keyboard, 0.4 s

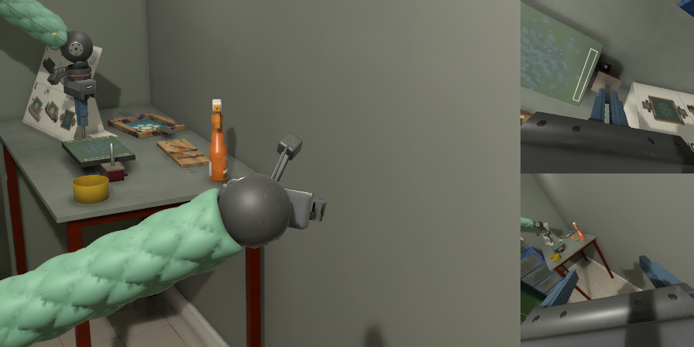R 24 396 1085, 16 27 95, 97 13 -20, 110. L -499 554 2155, 0 100 0, -62 0 79, 9. Base. Camera 639, 0 31 95, 100 1 0

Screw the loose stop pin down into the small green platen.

L> e13 x9
